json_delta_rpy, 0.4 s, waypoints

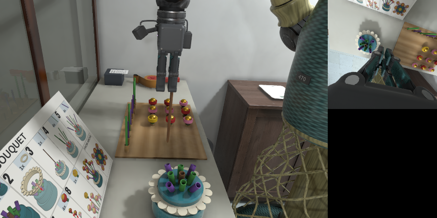R 663 75 1119, 0 0 -100, -14 -99 0, 7. Base. Camera 778 611 1324, -18 -87 -45, -98 17 6

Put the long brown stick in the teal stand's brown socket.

{"arm": {"position": {"x": -21.7, "y": 93.7, "z": -8.8}, "rotation": {"roll": 0.4, "pitch": -0.1, "yaw": 0.0}, "grip": 0.00}}
